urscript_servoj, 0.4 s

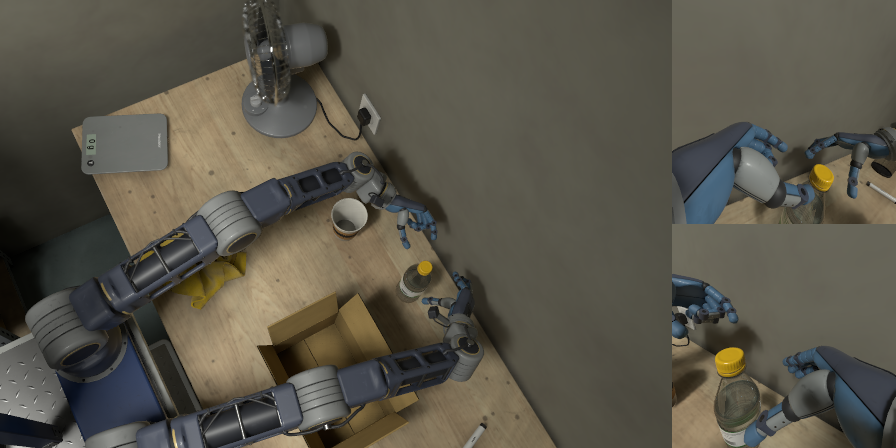R joints 11 75 -1 38 -115 -56 141, 941 -115 1078, -9 69 -72, 99 15 2, 81, tips 13 -8 104, 18 87 105, 3 87 105, -11 88 102. L joints 4 72 0 43 -99 -58 145, 938 -1 1136, -13 -88 -45, -99 15 0, 34, tips 13 -7 104, 13 -71 105, 5 -37 63, -9 -34 55. Torso joints 700. Camera 422 -279 2505, 25 27 -93, 87 -48 9
servoj([0.1955, 1.3125, -0.0247, 0.6632, -2.0072, -0.9691, 2.4526]) # right
rq_move(0) # right
set_thumb([0.013, -0.008, 0.104]) # right
set_index([0.018, 0.087, 0.105]) # right
set_middle([0.003, 0.087, 0.105]) # right
set_ring([-0.011, 0.088, 0.102]) # right
servoj([0.0742, 1.2599, -0.0081, 0.7537, -1.7349, -1.0047, 2.5373]) # left
rq_move(148) # left
set_thumb([0.013, -0.007, 0.104]) # left
set_index([0.013, -0.071, 0.105]) # left
set_middle([0.005, -0.037, 0.063]) # left
set_ring([-0.009, -0.034, 0.055]) # left
set_torso([0.700])

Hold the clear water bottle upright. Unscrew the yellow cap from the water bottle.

servoj([0.1743, 1.3091, 0.0005, 0.7490, -1.9820, -0.9365, 2.3615]) # right
rq_move(18) # right
set_thumb([0.013, -0.001, 0.105]) # right
set_index([0.018, 0.082, 0.106]) # right
set_middle([0.003, 0.084, 0.105]) # right
set_ring([-0.010, 0.084, 0.102]) # right
servoj([0.0406, 1.2556, 0.0029, 0.7924, -1.7273, -1.0017, 2.4993]) # left
rq_move(147) # left
set_thumb([0.012, -0.007, 0.104]) # left
